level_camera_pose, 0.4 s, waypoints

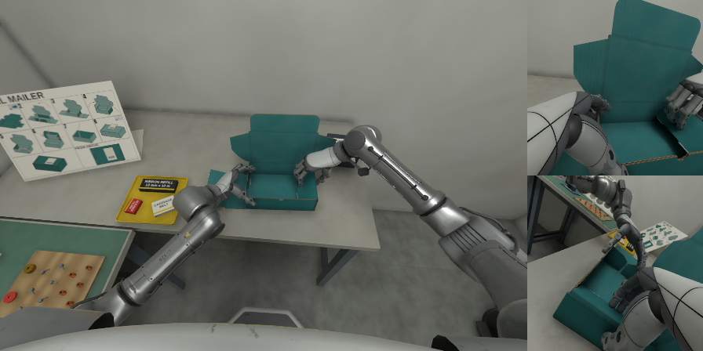R 160 647 452, -9 100 0, -100 -9 3, 38, tips 14 24 134, 25 77 135, 7 79 136, -11 77 131. L -36 643 417, 70 71 8, 3 8 -100, 104, tips 11 -3 136, 25 -128 125, 8 -129 125, -12 -129 121. Base. Head 3 53. Camera 709, 0 80 60, 100 0 0
R540662363491600500400491503038t500500500i500500500m500500500r500500500 L491661354570571508503508400104t500500500i500500500m500500500r500500500 B500500500 E500500

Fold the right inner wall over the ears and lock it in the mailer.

R540666363499600500400499503020t501509498i500496499m500496499r500495500 L491662354571570506503506400094t500495501m492503501r506511504 E501500
